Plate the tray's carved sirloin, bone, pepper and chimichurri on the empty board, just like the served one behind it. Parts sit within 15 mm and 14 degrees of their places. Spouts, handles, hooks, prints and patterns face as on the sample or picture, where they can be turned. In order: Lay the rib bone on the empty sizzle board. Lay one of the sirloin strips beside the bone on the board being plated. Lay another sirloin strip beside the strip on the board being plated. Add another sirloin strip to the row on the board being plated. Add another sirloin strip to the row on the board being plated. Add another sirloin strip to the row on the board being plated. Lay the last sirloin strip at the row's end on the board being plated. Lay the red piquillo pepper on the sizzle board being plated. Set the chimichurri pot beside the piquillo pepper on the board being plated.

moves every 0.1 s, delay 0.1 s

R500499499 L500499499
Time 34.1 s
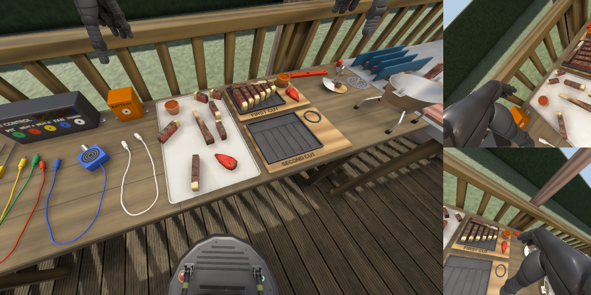C557 R563522341500600500502500600096t515488623i521606624m504606625r487607622l472604602e612516272 L445533339500600500498500400096t515512623i521394624m504394625r487393622l472396602e389524275 E501541

R500496498 L500496498
R500490497501500500500e498495500 L500489497501500500500e503500503
R500482496e497489499 L500482497e506497504
R500476496e496481497 L500476497e507490502
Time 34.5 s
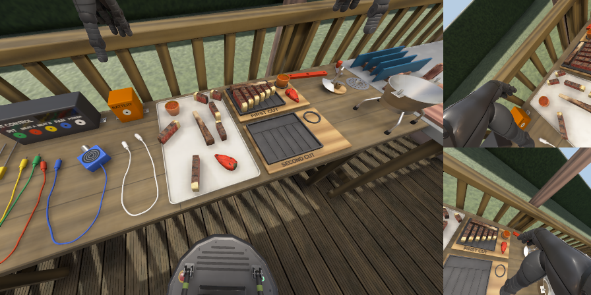C556 R563521341500600500502500600096t515488623i521606624m504606625r487607622l472604602e612517272 L445532340500600501498501400096t515512623i521394624m504394625r487393622l472396602e389525276 E501541

R500472497e495476496 L500473497e508484500
R500471498e493474496 L500471498e509482500
R500473500500500500500e494475496 L500473499500500500500e508481500
R500477500e495477496 L501477500e507483499
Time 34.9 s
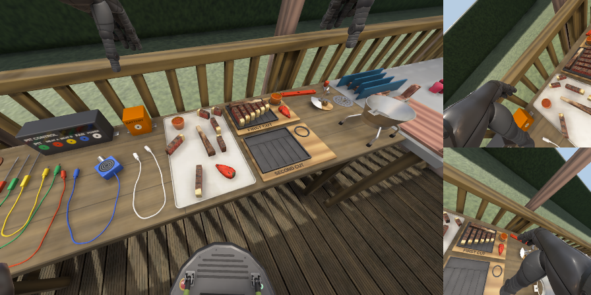C552 R563523349500600501502499600096t515488623i521606624m504606625r487607622l472604602e610521279 L445533348500600501498501400096t515512623i521394624m504394625r487393622l472396602e393533285 E501541

R500479500e496478496 L500479500e506483498
R500476499e495476495 L500476500e506481497
R500480499e496480496 L500480499e505484498
R500482499e496483497 L500482499e505486498
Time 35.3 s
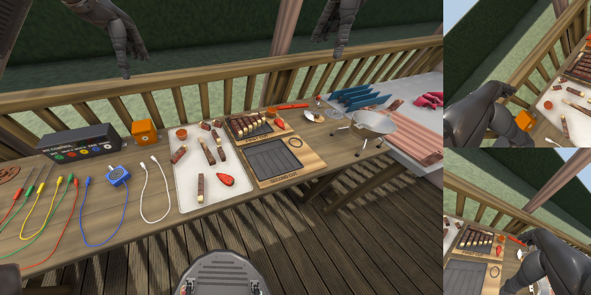C549 R563525355500600501502499600096t515488623i521606624m504606625r487607622l472604602e608522283 L446535354500600501498501400096t515512623i521394624m504394625r487393622l472396602e395536291 E501541

R500485500e497484498 L500484499e504487498
R500482500e497481497 L500482500e505485498
R500479500e496478497 L500479500e506483498
R500477499e495476497 L500477499e507482499
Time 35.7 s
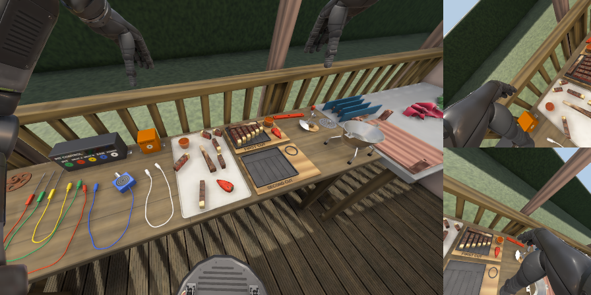C547 R563528360500600501502499600096t515488623i521606624m504606625r487607622l472604602e607523286 L446538358500600501498501400096t515512623i521394624m504394625r487393622l472396602e397538294 E501541

R500480500e496479498 L500480500e507485500
R500482500e496480498 L500483500e507487500
R500485501499500500500e497482498 L500485501499500500500e506489501
R500491500e499487499 L500490500e506493501
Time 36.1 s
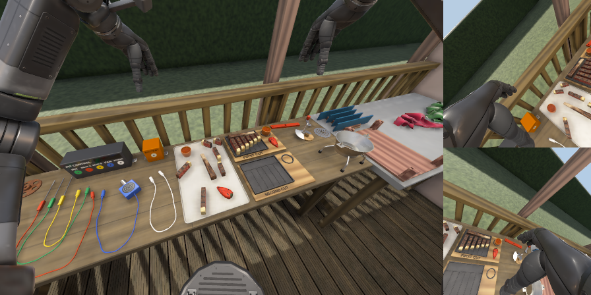C545 R564530365500600500502500600096t515488623i521606624m504606625r487607622l472604602e606525290 L446540364500600501498501400096t515512623i521394624m504394625r487393622l472396602e400543299 E501541

Le505500502
L500499499
R500500499
hold
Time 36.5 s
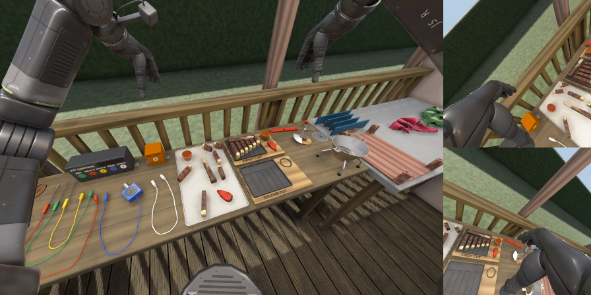C544 R564533367500600499502501600096t515488623i521606624m504606625r487607622l472604602e605526291 L446543366500600500498500400096t515512623i521394624m504394625r487393622l472396602e402546301 E501541

hold
B500500501
B501503508
B503507522
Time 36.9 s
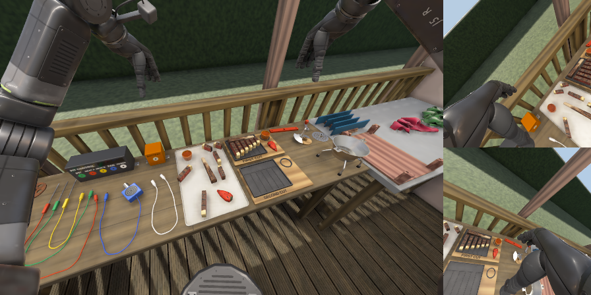C544 R563533367500600500502500600096t515488623i521606624m504606625r487607622l472604602e605526291 L446543366500600500498500400096t515512623i521394624m504394625r487393622l472396602e402546301 E501541

B506513538
B508517551
B509521561
B509523567
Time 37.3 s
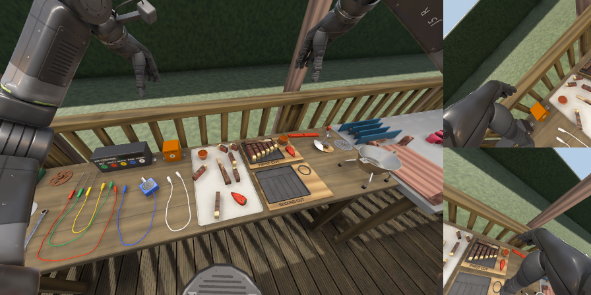C544 R563533368500600500502500600096t515488623i521606624m504606625r487607622l472604602e607526288 L445543366500600500498500400096t515512623i521394624m504394625r487393622l472396602e404546303 E501541

B509524569
B509523567
B509521563
B507518554
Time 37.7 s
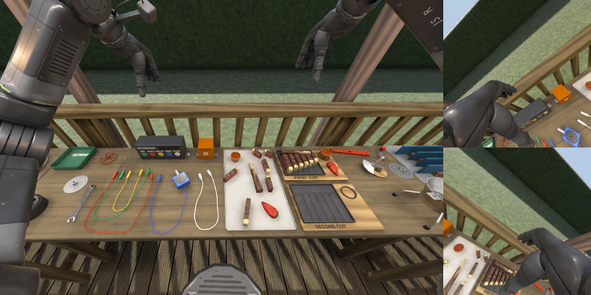C544 R564532367500600500502500600096t515488623i521606624m504606625r487607622l472604602e608526288 L446543366500600500498500400096t515512623i521394624m504394625r487393622l472396602e405546302 E501541

B506514541
B504509527
B502504512
hold
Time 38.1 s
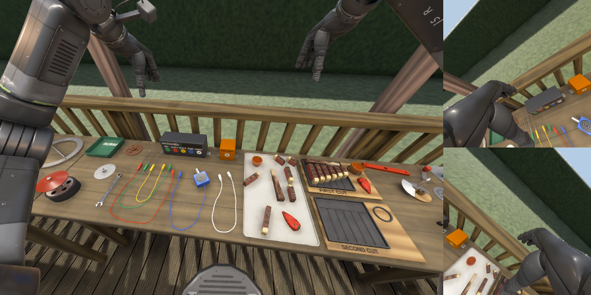C544 R564532367501600499502501600096t515488623i521606624m504606625r487607622l472604602e607526290 L446543366501600500498500400096t515512623i521394624m504394625r487393622l472396602e403546301 E501541

hold
hold
hold
L498500500
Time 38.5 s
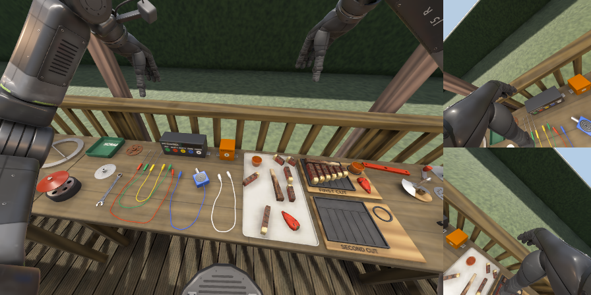C544 R563533367500600500502500600096t515488623i521606624m504606625r487607622l472604602e605526291 L446543366500600500498500400096t515512623i521394624m504394625r487393622l472396602e401546301 E501541

hold
hold
hold
E499500
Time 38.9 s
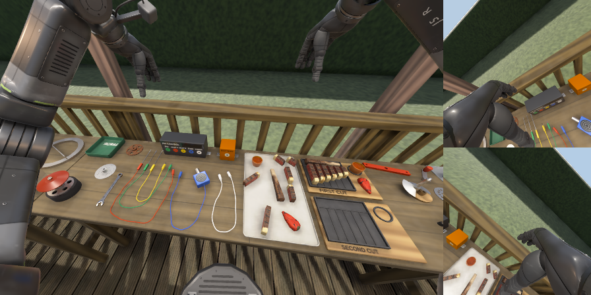C544 R563533367500600500502500600096t515488623i521606624m504606625r487607622l472604602e605526291 L446543366500600500498500400096t515512623i521394624m504394625r487393622l472396602e402546301 E501541

R500499499 L500499499 E484502
E456506
E421511
E394515
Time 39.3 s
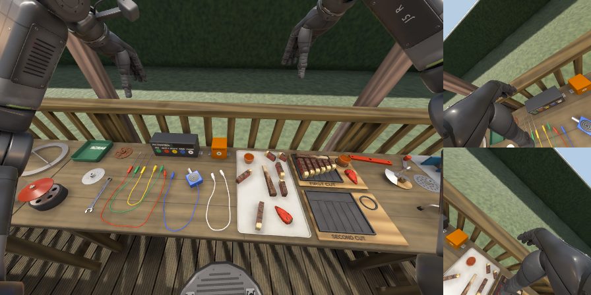C545 R549532373500600500491500600096t515488623i521606624m504606625r487607622l472604602e598526302 L432543360500600500509500400096t515512623i521394624m504394625r487393622l472396602e395545290 E495542

E380516
E386516
E408513
E444508
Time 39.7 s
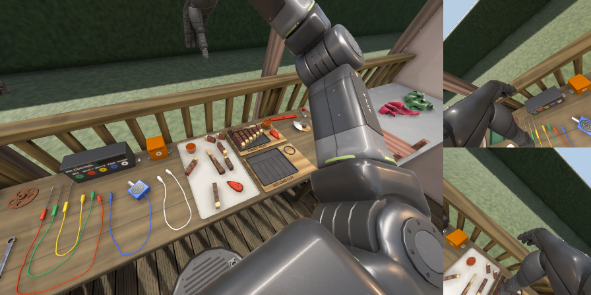C548 R475531379500600500445500584096t515488623i521606624m504606625r487607622l472604602e552524340 L378541312500600500555500416096t515512623i521394624m504394625r487393622l472396602e379544234 E467546

hold
hold
hold
hold
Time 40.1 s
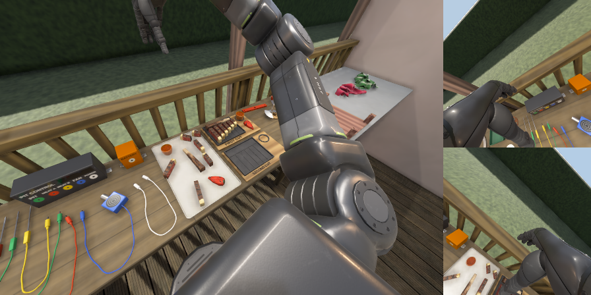C549 R455531374500600500434500575096t515488623i521606624m504606625r487607622l472604602e537524346 L368541295500600500566500425096t515512623i521394624m504394625r487393622l472396602e379544217 E459547

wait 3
Rr500499500
Ri501500500m501500500r500480501l501492504
Ri502500500m502500500r501448487l503463506
Rr502436457l507439486
Ri502500500r502456447l507444457
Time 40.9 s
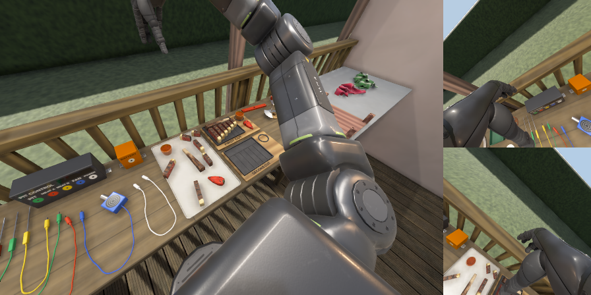C549 R454531374500600500434500575096t515488623i522605624m505606625r488570618l473582609e537524346 L368541294500600500566500425096t515512623i521394624m504394625r487393622l472396602e379544217 E459547

Rr502484459l505471452
Rr501498485l501495470
Rr500500498l500501492
Rt500502501i500494501m500497500r500500497l500501497
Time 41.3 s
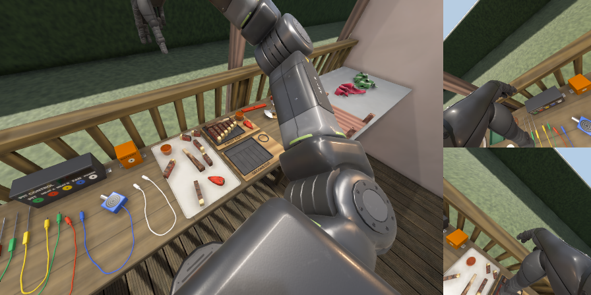C549 R454531374500600500434500575096t515488623i524605624m506606625r490540569l479538561e537524346 L368541294500600500566500425096t515512623i521394624m504394625r487393622l472396602e379544217 E459547

R501502498t500508501i500489501m500492500
R502506497t500511501i500486501m500488500
R505518496t500512501i500488500m500488500
R507532494t500512500i500489500m500488500
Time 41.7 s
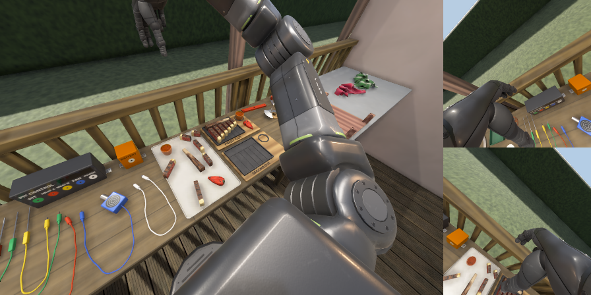C549 R455533374500600500434500575083t515497624i524593626m506597625r490540567l479539559e537525346 L368541294500600500566500425096t515512623i521394624m504394625r487393622l472396602e379544217 E459547

R510548491500502500500t500512500i500489500m500488500
R511557489500506500500t500512500i500489500m500488500
R512564487500514500500t500512500i500489500m501488500
R512565487500523500500t500511500i500490500m501488500
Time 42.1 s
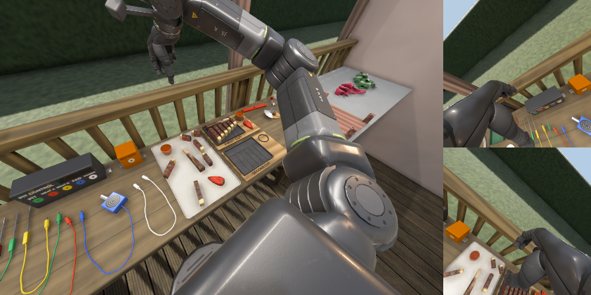C549 R458551371500600500437500578058t515509624i524581626m506584625r490540566l479539559e546535349 L368541294500600500566500425096t515512623i521394624m504394625r487393622l472396602e379544217 E459547

R512567486499531500500t500510500i500495500m500495500
R512567487499535500500t500503500i500496500m500495500
R512567487500537500500t500503500m500497500
R512566487501537500500i500497500m500498500
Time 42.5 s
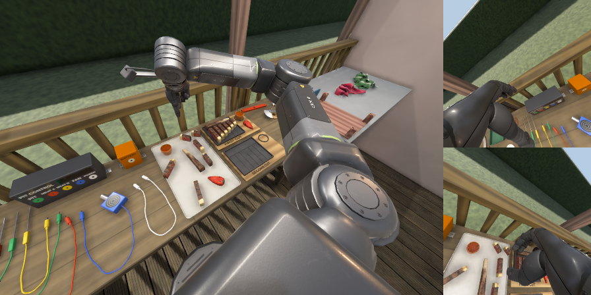C549 R464583365500600499480501598037t515520625i524571626m506574625r490540566l479539559e548545350 L368541294500600500566500425096t515512623i521394624m504394625r487393622l472396602e379544217 E459547

R512566486500537500500t500510498i499495499m500495499r500500498l500500499e476521500
R512566486500538500500t500501500i500500499m500499500r500500499l501500500e472511499
R512564488500537500500t499500500i500502500e469503498
R511562488500537500500t500497501r500500501l500500501e467502497
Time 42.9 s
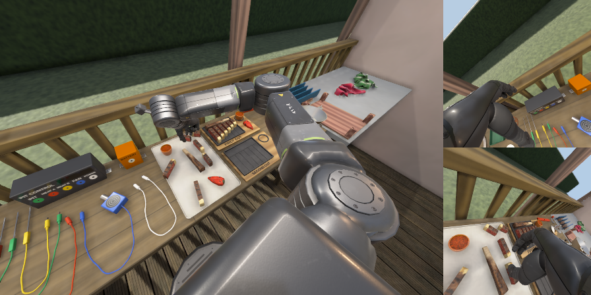C549 R469612360500600500534500594029t515525624i523568625m506570625r490540565l479539559e539554350 L368541295500600500566500425096t515512623i521394624m504394625r487393622l472396602e379544217 E459547

R510550491500533500500e471507496
R508539493501528500500e478514496
R505524495500519500500e487511497
R503511497500510500500e492504498
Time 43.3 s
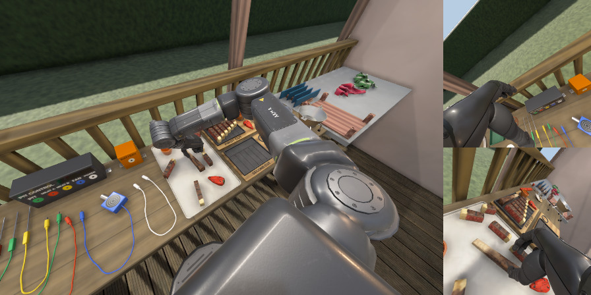C549 R473632356501600500571499570033t515523625i524571625m506571625r490540566l478539560e527556349 L368541294500600500566500425096t515512623i521394624m504394625r487393622l472396602e380544217 E459547

hold
R501500499500501500500
hold
hold
hold
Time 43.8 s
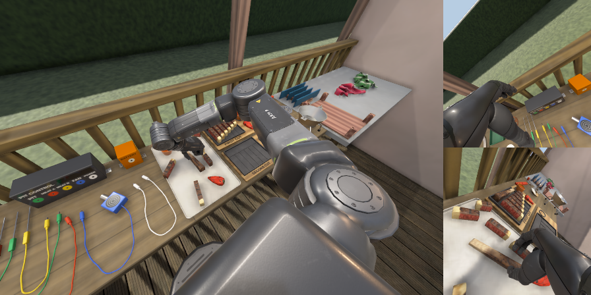C549 R473634356501600500575499566033t515523625i524571625m506571625r490540566l478539560e525558348 L368541294500600500566500425096t515512623i521394624m504394625r487393622l472396602e379544217 E459547

hold
R501498499
hold
R501498499
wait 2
R500503500500500501500
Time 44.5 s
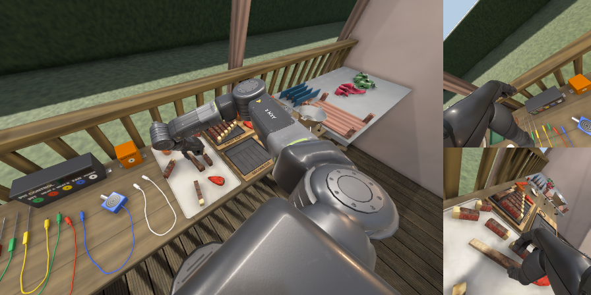C549 R473634356501600500575499566033t515523625i524571625m506571625r490540566l478539560e525558348 L368541294500600500566500425096t515512623i521394624m504394625r487393622l472396602e379544217 E459547

R500509501
R501515501
R501518500
R501518500
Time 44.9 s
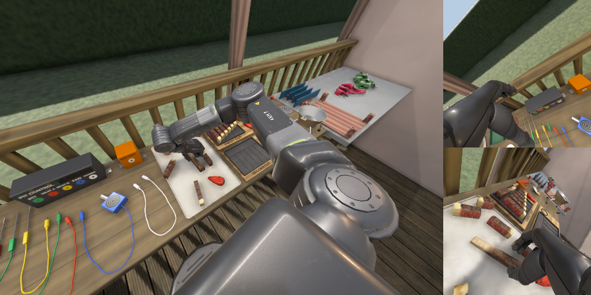C549 R473639356500600500575500566033t515523625i524571625m506571625r490540566l478539560e525560348 L368541294500600500566500425096t515512623i521394624m504394625r487393622l472396602e379544217 E459547

R501515500
R500510500
R500506499
R501503499
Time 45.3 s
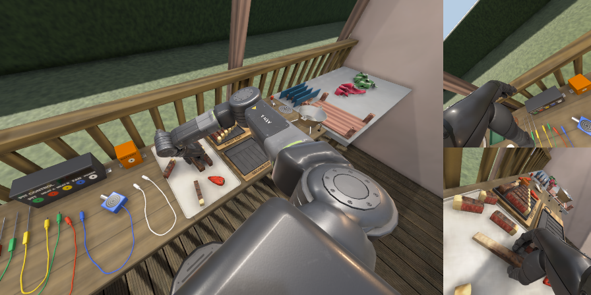C549 R473644356500600500575500566033t515523625i524571625m506571625r490540566l478539560e524563347 L368541294500600500566500425096t515512623i521394624m504394625r487393622l472396602e379544217 E459547

hold
hold
hold
Rt500506500i500495500m500495500
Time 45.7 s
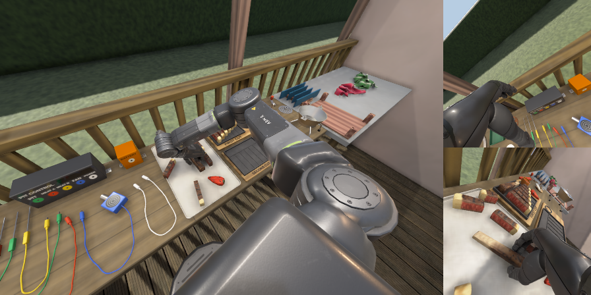C549 R473645356500600500575500566033t515523625i524571625m506571625r490540566l478539560e524564347 L368541294500600500566500425096t515512623i521394624m504394625r487393622l472396602e379544217 E459547

hold
Rt500506500i500495500m500495500
Rt500505500i500495500m500495500
Rt500503499i500498499m500498499
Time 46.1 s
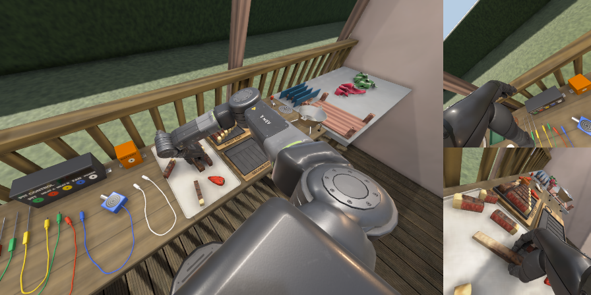C549 R473645356500600500575500566023t515528625i524566626m507566626r490540566l478539560e524564347 L368541294500600500566500425096t515512623i521394624m504394625r487393622l472396602e379544217 E459547

Rt500507498i500497499m500497498r500501498l501500498
Rt501512496i499496498m499495497r500500497
Rt501511497l501500497
R500495499i499495499r500500497
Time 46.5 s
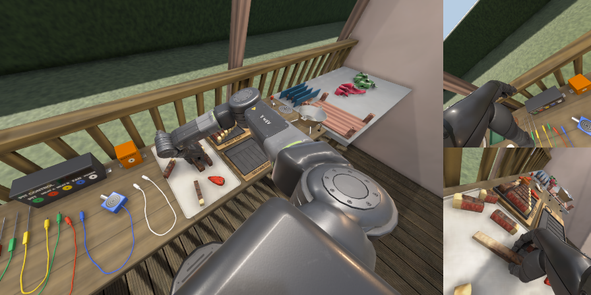C549 R473645356500600500575500566020t515530624i524565625m506565625r490540564l479539558e524564347 L368541294500600500566500425096t515512623i521394624m504394625r487393622l472396602e379544217 E459547

R500489499r500500497l501500497
R501477500r500500497
R501464500m500495499r500500497l500500498
R507461502500505500500r500500497l500500498e508476504
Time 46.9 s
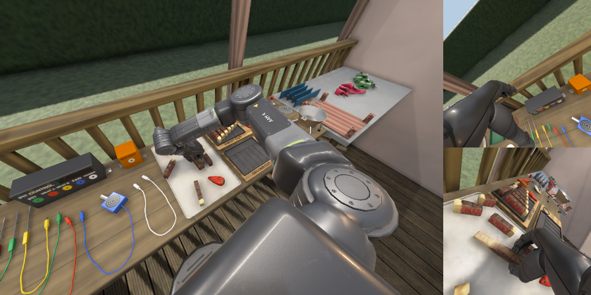C549 R473639356500600500575500566020t515530624i523565625m506565625r490540561l479539555e524561348 L368541294500600500566500425096t515512623i521394624m504394625r487393622l472396602e380544217 E459547

R517470506500514500500e510474504
R531483511500526500500t500510497r500501497l500501498e513477503
R544493517499539500500e524490504
R553498521499547500500e532501504
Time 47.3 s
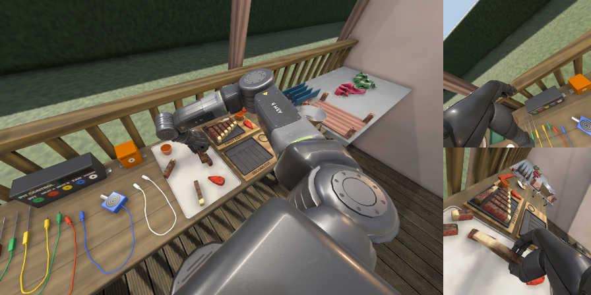C549 R482629360499600500590500543020t515530624i523565625m506565625r491540558l479540553e529552350 L368541294500600500566500425096t515512623i521394624m504394625r487393622l472396602e380544217 E459547

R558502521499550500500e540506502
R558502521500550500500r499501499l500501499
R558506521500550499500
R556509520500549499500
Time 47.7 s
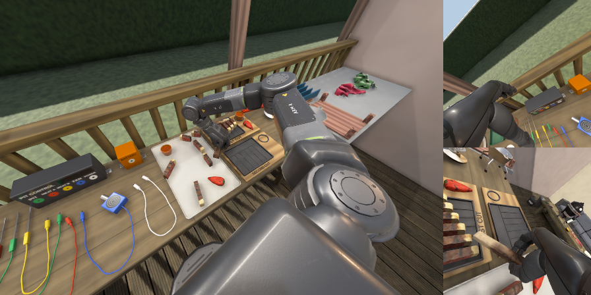C549 R505630369499600500596501472020t515530624i523565625m506565625r490541557l478541552e545553350 L368541294500600500566500425096t515512623i521394624m504394625r487393622l472396602e379544216 E459547

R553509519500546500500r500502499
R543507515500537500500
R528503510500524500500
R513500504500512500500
